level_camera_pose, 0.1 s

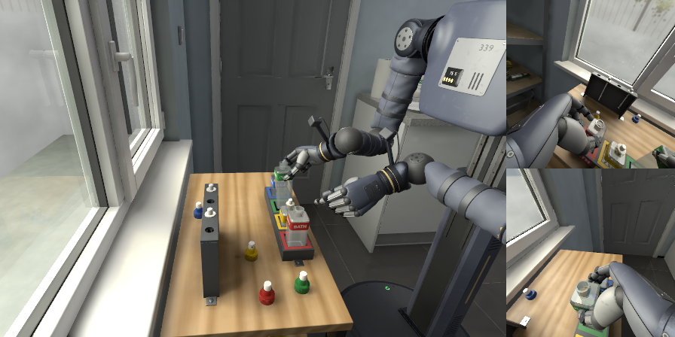R 112 404 805, -66 74 -12, -10 7 99, 44, tips 15 14 124, 24 73 126, 6 73 125, -10 42 56, -22 42 51. L 188 377 618, -64 57 51, 62 0 78, 16, tips 15 -25 125, 15 -68 125, 6 -44 74, -10 -40 66, -21 -39 59. Camera 556, 2 44 90, 100 -3 0
R528601451434574488490507599044t500500500i500500500m500500500r500500500l500500500 L547594404436557551562500578016t500500500i500500500m500500500r500500500l500500500

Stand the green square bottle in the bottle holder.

R528602452433574489490506599029t501515498i499493499m500492498l501499500 L547594404436557551562500578015m500501500
